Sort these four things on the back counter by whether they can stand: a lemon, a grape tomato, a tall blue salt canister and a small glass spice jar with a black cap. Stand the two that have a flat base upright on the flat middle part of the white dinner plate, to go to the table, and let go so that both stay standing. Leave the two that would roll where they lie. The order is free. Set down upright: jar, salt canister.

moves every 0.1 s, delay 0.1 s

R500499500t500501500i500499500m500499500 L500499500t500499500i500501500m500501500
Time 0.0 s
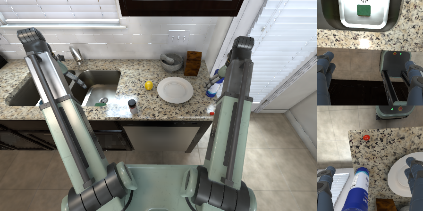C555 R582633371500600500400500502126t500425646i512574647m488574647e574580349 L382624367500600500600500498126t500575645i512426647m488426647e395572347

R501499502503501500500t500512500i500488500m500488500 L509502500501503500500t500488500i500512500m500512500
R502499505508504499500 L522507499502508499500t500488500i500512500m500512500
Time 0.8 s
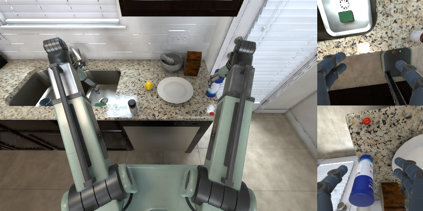C555 R584633377505598522401502512093t500445647i512555648m488555648e573581342 L405631366502600505597499476092t500556646i512447647m488447647e412578342

R505499513514507497500t500497499i500503499m500503499 L555518497504515499500t500482500i500518499m500518499
R505499513514506497500 L555518498503514498500t500498500i500501500m500501500
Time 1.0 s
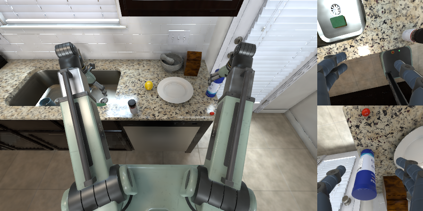C555 R585633380508595530401503517087t500449647i512553648m488553648e573582340 L415635365504600507594499467087t500554646i512450647m488450647e419581339

R505499514515506497500 L555518498503514498500t500492499i500505500m500505500
R504498514515506498500t500496499 L555518498503514498500t500506499i500492500m500492500
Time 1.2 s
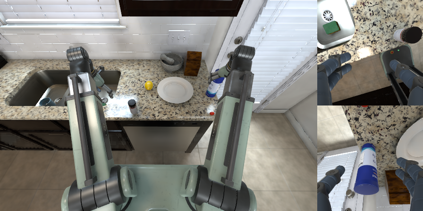C555 R586632382511592537402503521099t500442646i512558647m488558647e572584338 L425638365505599509591499459075t500547646i512455647m488455647e427585337

R504498514515506498500 L555518497503514498500
R504498514514506498500 L555518498503514498500
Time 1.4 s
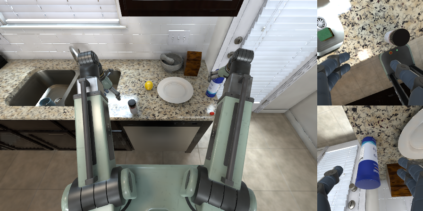C555 R587632385514588545403502525103t500440646i512559647m488559647e571586336 L435641364507599510587499451078t500548646i512453647m488453647e434588335

R504499512514507497500 L550516498504514498500i500498500m500498500
R504499510514507497500 L542513498504515498500
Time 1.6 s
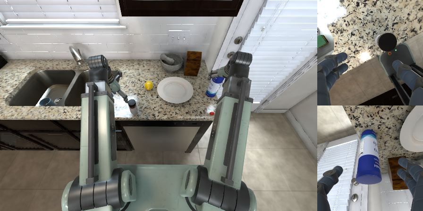C555 R588632388517584552404501528103t500440646i512560647m488560647e570588334 L444645364509599511583499444084t500551646i512450647m488450647e441591334

R502499507511505498500 L529509498503512499500
R501499503507503499500
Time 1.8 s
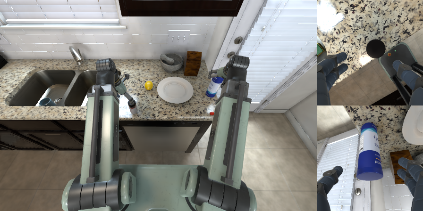C555 R589632389521579558406501533103t500439646i512560647m488560647e568590332 L452647363510599513577500437085t500552645i512450647m488450647e446593332

L505501500
hold
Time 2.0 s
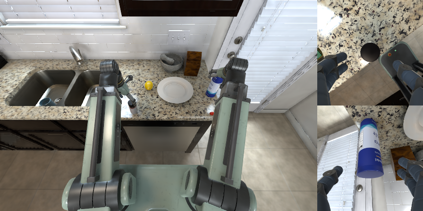C555 R589632390522577560406500534103t500439646i512560647m488560647e568591331 L454648363511599513575500434085t500552645i512450647m488450647e449594331

hold
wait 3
L499498501
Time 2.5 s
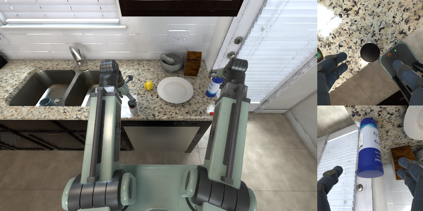C555 R589632390522577561406500534103t500439646i512560647m488560647e567592331 L454648363511599513575500434085t500552645i512450647m488450647e449594331

hold
hold
